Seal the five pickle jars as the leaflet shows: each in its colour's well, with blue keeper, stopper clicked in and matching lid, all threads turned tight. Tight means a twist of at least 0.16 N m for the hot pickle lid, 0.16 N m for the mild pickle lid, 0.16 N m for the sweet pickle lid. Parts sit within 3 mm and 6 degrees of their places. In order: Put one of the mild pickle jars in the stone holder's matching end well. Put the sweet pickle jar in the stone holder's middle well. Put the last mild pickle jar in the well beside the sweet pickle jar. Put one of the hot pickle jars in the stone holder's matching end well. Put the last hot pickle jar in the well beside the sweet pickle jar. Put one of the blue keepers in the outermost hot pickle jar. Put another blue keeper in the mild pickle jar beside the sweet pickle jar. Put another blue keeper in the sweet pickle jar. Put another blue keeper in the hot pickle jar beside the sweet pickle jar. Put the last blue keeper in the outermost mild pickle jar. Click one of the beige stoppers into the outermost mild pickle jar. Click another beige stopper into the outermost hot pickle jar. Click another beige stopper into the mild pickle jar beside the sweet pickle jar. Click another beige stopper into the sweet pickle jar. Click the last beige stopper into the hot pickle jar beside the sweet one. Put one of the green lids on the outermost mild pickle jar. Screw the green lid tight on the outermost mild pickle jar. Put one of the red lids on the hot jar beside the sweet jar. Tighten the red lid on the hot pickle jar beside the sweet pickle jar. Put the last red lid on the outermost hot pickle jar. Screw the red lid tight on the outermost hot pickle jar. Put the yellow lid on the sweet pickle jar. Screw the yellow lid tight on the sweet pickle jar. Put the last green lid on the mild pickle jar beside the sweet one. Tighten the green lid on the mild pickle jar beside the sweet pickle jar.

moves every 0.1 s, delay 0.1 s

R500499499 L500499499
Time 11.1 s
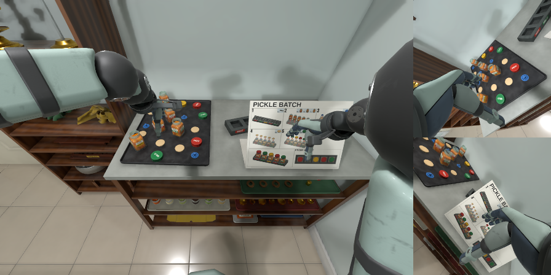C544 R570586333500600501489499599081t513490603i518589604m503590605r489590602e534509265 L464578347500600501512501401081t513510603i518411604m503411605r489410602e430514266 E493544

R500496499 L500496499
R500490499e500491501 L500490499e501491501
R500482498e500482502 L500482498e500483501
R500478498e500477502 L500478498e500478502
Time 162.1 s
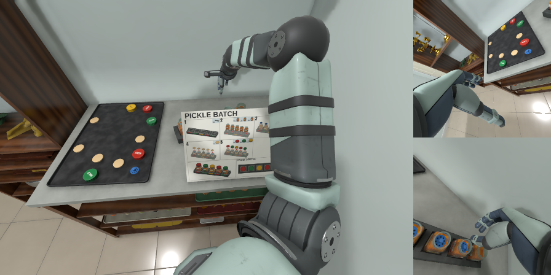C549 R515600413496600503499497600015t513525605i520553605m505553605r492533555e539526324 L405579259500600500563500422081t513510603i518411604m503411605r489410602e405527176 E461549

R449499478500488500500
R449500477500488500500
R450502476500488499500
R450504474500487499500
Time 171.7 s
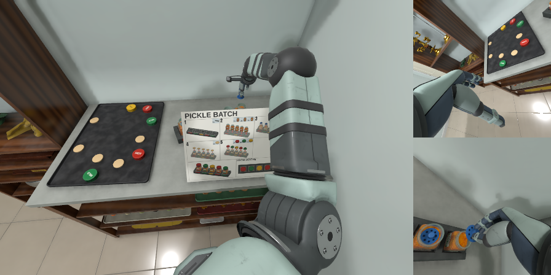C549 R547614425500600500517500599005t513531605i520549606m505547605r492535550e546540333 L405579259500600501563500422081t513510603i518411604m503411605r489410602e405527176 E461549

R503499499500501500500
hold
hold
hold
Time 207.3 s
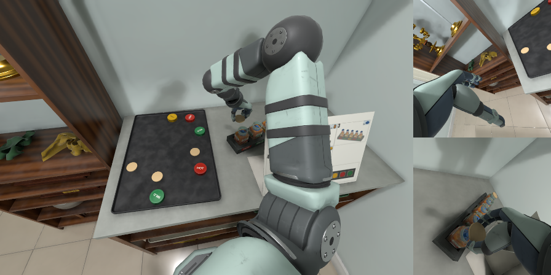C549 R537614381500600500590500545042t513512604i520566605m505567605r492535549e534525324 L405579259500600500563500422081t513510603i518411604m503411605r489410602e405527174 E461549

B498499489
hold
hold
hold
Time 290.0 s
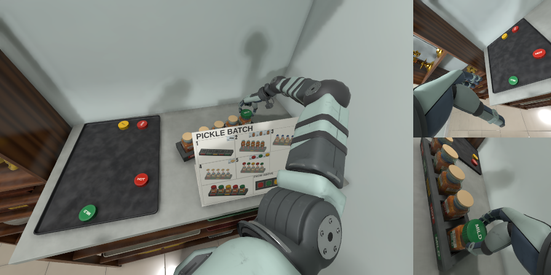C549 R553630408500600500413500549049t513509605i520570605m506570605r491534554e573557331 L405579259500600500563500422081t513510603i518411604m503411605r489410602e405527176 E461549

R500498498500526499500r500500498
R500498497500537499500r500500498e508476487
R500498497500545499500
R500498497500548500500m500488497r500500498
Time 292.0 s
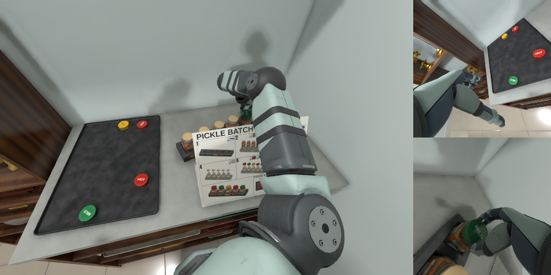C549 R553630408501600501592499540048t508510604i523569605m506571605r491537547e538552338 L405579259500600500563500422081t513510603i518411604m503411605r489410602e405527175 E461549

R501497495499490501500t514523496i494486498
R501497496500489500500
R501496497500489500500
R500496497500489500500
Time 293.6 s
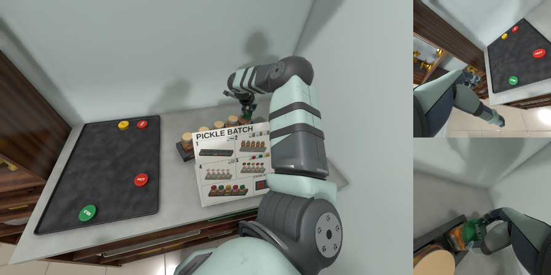C549 R553631408501600500574499567048t516509605i519570605m504570605r491537547e548545335 L405579259500600500563500422081t513510603i518411604m503411605r489410602e405527175 E461549

hold
hold
Rt497522496m502488497
R500499498t498517498i499489499m501491498
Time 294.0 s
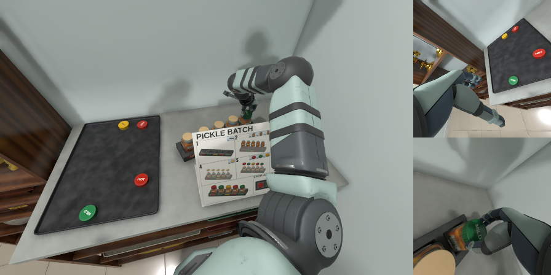C549 R553631408500600500574500567048t515509605i519570605m504570605r491537547e548545335 L405579259500600500563500422081t513510603i518411604m503411605r489410602e405527176 E461549

R500500498t499506500i500496500m501497500
Rt501500500i500501500m499500500
Rt501500500m500501500
Rt501500500i499501500
R500499499t500499500i499501500m500501500
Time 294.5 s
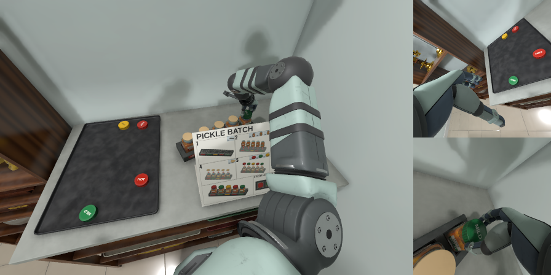C549 R553631408500600500574500567052t515507605i520572605m504572605r491537547e548545335 L405579259500600501563500422081t513510603i518411604m503411605r489410602e405527176 E461549

R500495499t500497500i499503500m500502500
R499485498t499492500i499506500m500506500r500499502
R494477497t498491500i500509500m501509500r500498505
R477479495500496500500t498494500i501506500m501506500r500498505
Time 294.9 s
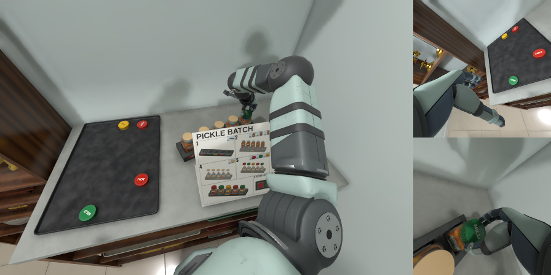C549 R553629408500600500574500567058t515504605i519576605m504574605r491536547e548544335 L405579259500600500563500422081t513510603i518411604m503411605r489410602e405527176 E461549

R460487493500493500500i501501500m501502500r500498505
R448493492500490500500t499500500r500499504
R444497491500489500500e476497499
R443499490500489500500i500499500r500500502
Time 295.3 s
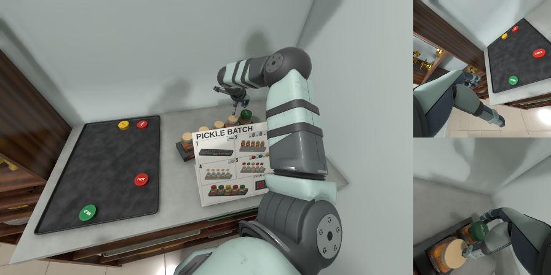C549 R538623406500600500568500574069t513498605i520580605m505580605r492534553e542540333 L405579259500600500563500422081t513510603i518411604m503411605r489410602e405527176 E461549

R444500490500490500500
R443500490500489500500
R444500489500489500500
R444500486500489501500
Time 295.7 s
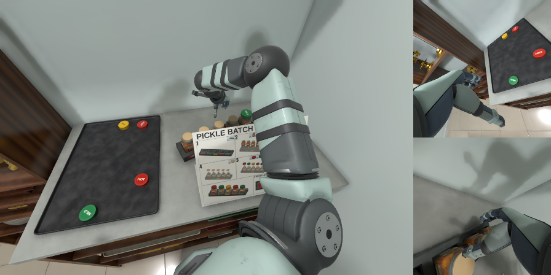C549 R515623402501600500555500583069t513498605i520579605m505580605r492534555e531539332 L405579259500600500563500422081t513510603i518411604m503411605r489410602e405527176 E461549

R446501483500489501500
R447502479500489500500
R449503476500489500500
R451504472500489500500
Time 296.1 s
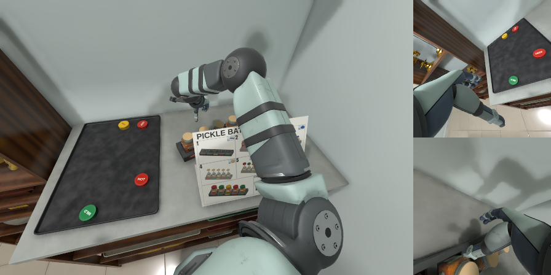C549 R492623396500600500541500591069t513498605i520579605m505580605r492534555e519539329 L405579259500600500563500422081t513510603i518411604m503411605r489410602e405527176 E461549

R453505468500489501500
R456506464500489501500
R459507462500489500500
R462508459500489500500
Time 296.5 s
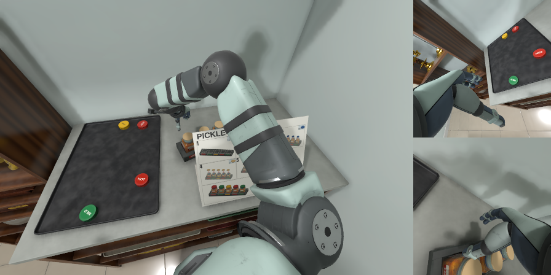C549 R472626383500600500527500596069t513498605i520579605m505580605r492534555e509539325 L405579259500600501563500422081t513510603i518411604m503411605r489410602e406527176 E461549

R465509456500489500500e481502489
R468509454500489501500
R470510452500489500500
R471510451500489500500
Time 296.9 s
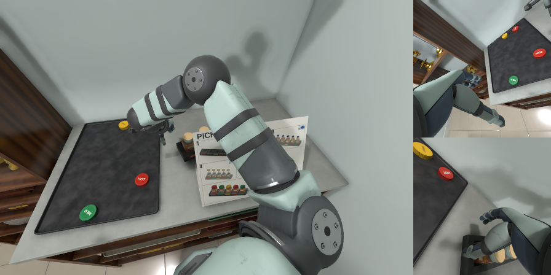C549 R456630366500600500511500599069t513498605i520579605m505580605r492534555e501539320 L405579259500600501563500422081t513510603i518411604m503411605r489410602e406527176 E461549

R473510451500489500500
R473510451499489501500
R474510452499489500500
R476509455500490500500
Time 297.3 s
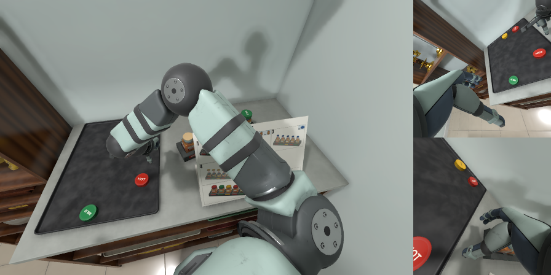C549 R444634346500600500495500600069t513498605i520579605m505580605r492534555e492539312 L405579259500600501563500422081t513510603i518411604m503411605r489410602e406527176 E461549

R480508462500491500500
R485506471500493500500
R490504480500496501500
R496501491500498501500
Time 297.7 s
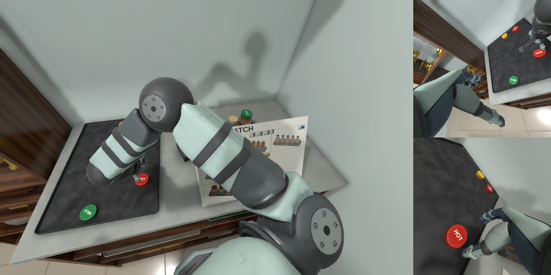C549 R435638330501600500482500598069t513498605i520579605m505580605r492534555e485542305 L405579259500600501563500422081t513510603i518411604m503411605r489410602e406527176 E461549

hold
hold
hold
hold
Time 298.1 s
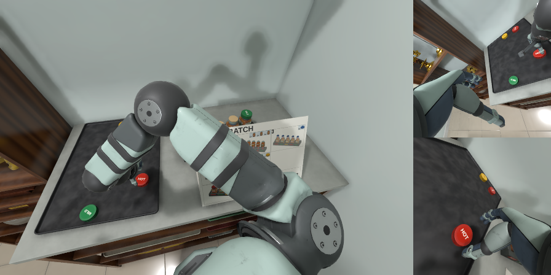C549 R433638327500600500480500598069t513498605i520579605m505580605r492534555e483542303 L405579259500600501563500422081t513510603i518411604m503411605r489410602e406527176 E461549

hold
R502500500
R503500501
hold
R502499501
hold
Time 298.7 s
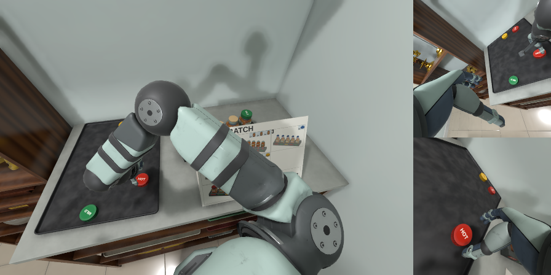C549 R433638327500600500480500598069t513498605i520579605m505580605r492534555e484542304 L405579259500600501563500422081t513510603i518411604m503411605r489410602e406527176 E461549

hold
R501510502
R501521504
R501529504e493526508
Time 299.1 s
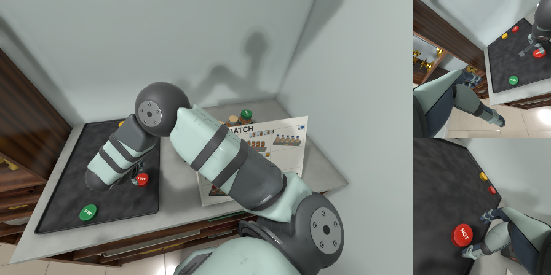C549 R433641328500600500480500598069t513498605i520579605m505580605r492534555e483543304 L405579259500600501563500422081t513510603i518411604m503411605r489410602e406527176 E461549

R500530503e495531513
R501525502e496526510
R502517501
R502509499
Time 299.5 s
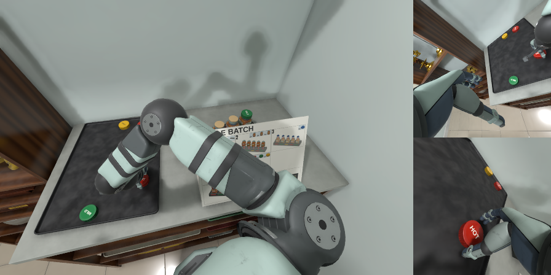C549 R433652329500600500480500598069t513498605i520579605m505580605r492534555e481553308 L405579259500600501563500422081t513510603i518411604m503411605r489410602e406527176 E461549

R501503499
hold
hold
hold
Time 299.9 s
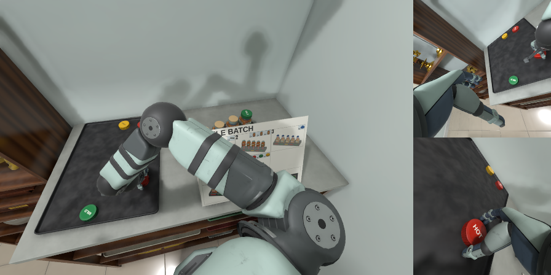C549 R433654329500600500480500598069t513498605i520579605m505580605r492534555e480555308 L405579259500600501563500422081t513510603i518411604m503411605r489410602e406527176 E461549

Rt500502500i500497500m500497500
Rt500504500i500496500m500495500
Ri500496500m500495500
Rt500503500i500496500m500495500
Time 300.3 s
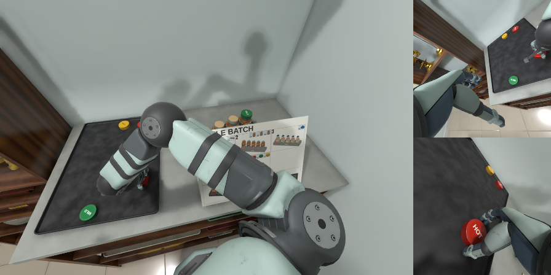C549 R433654329500600500480500598063t513501605i520576605m505576605r492534555e480555308 L405579259500600501563500422081t513510603i518411604m503411605r489410602e406527176 E461549

Rt500503500i500496500m500495500
Rt500503500i500496500m500495500
Rt500503500i500496500m500495500
Rt500503500i500495500m500495500
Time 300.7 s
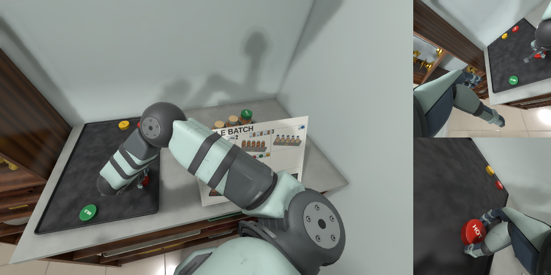C549 R433654329500600500480500598054t513504605i520572605m505571605r492534555e480555308 L405579259500600501563500422081t513510603i518411604m503411605r489410602e406527176 E461549

Rt500499500i500495500m500495500
Rt499500500i500500499m500499500
Rt500508500i500498500m500498499r500500499
Rt501517499i500496500m500496499r500500497
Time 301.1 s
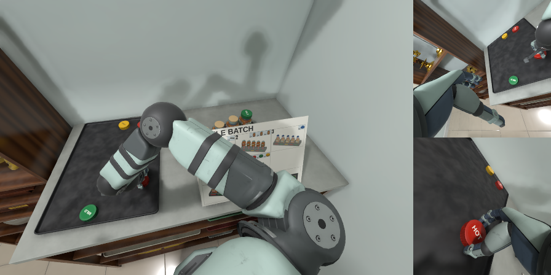C549 R433654329500600500480500598053t513503605i520569605m505568606r492534555e480555308 L405579259500600501563500422081t513510603i518411604m503411605r489410602e406527176 E461549

Rt501519499i499493500m500493498
Ri499492499m500492498
R502496500t501517498i499489499m500489498r500500498
R502490500m500490498r500500498
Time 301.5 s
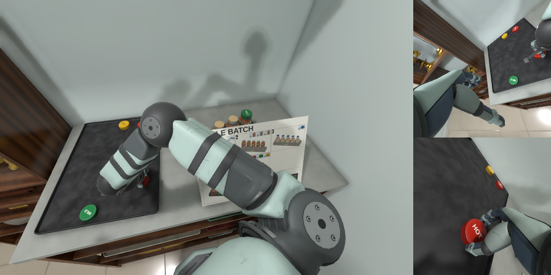C549 R433654329500600500480500598049t513507605i520569605m505568605r492534552e480555308 L405579259500600501563500422081t513510603i518411604m503411605r489410602e406527176 E461549

R503483503i499490499r500500498
R505475509500498500500t500518498r500500498
R510472520500495500500
R516473534500491500500r500501498
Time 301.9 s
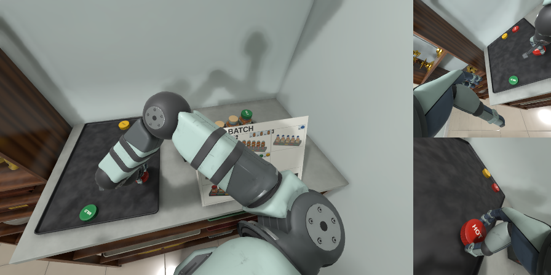C549 R435646332500600500478500598048t513506605i520568605m505567605r492534550e483550309 L405579259500600501563500422081t513510603i518411604m503411605r489410602e406527176 E461549

R520475543500489500500
R522475545499489500500
R522474545500488500500t501518498r500501499
R521474545500488501500
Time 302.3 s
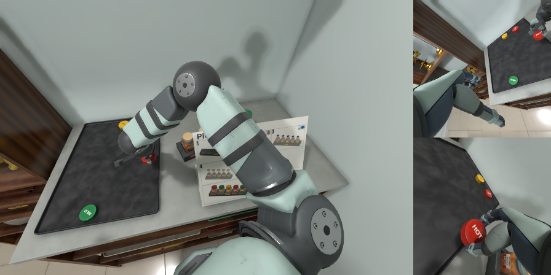C549 R442636349500600500464500593048t513507605i520568605m505567605r492535548e497540318 L405579259500600501563500422081t513510603i518411604m503411605r489410602e406527176 E461549

R522475545500488501500
R523476544500489500500
R526476544500488500500
R529477542500488500500
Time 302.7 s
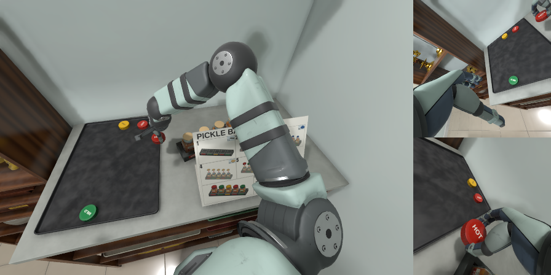C549 R451626368500600500449500586048t513507604i520568605m505567605r492535548e514535325 L405579259500600501563500422081t513510603i518411604m503411605r489410602e405527176 E461549

R533478540500488500500e540500511
R537480536500488500500
R541483533500489501500
R544485530500489501500
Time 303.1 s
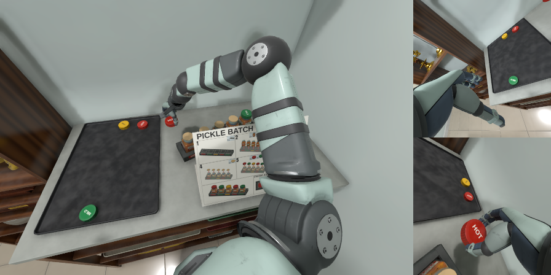C549 R465617384500600500435500576048t513507604i520568605m505567605r492535548e530534329 L405579259500600501563500422081t513510603i518411604m503411605r489410602e405527176 E461549

R547487527501488500500
R549489523501488500500
R551492518500489500500
R553494515500489500500
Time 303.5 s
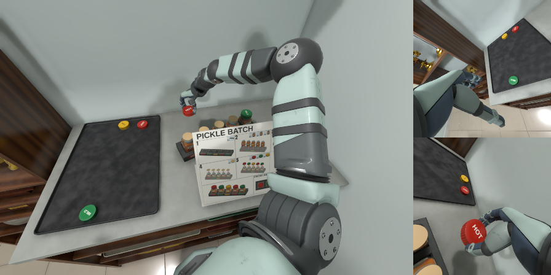C549 R484612395500600500423500564048t513507604i520568605m505567605r492535548e545535330 L405579259500600501563500422081t513510603i518411604m503411605r489410602e405527176 E461549

R554496512500488500500
R555497510500488500500
R555498507500488500500
R554499506500489500500
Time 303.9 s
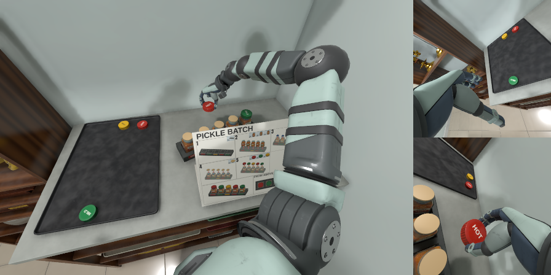C549 R507611400499600500413499550048t513507604i520568605m505567605r492535548e559538329 L405579259500600501563500422081t513510603i518411604m503411605r489410602e405527176 E461549

R552499505500489500500
R546499505500490499500
R536499503500492499500
R526499502500495500500
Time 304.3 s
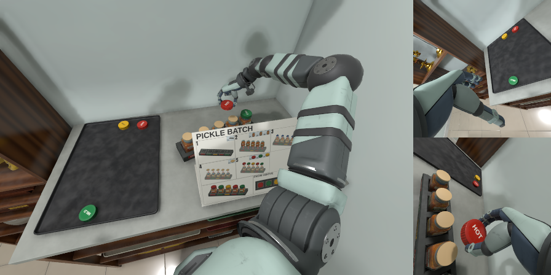C549 R527611402500600500407500536048t513507604i520568605m505567605r492535548e567542328 L405579259500600501563500422081t513510603i518411604m503411605r489410602e405527176 E461549

R515499501500497500500
R506499499
R501499498t502518498r500501499
hold
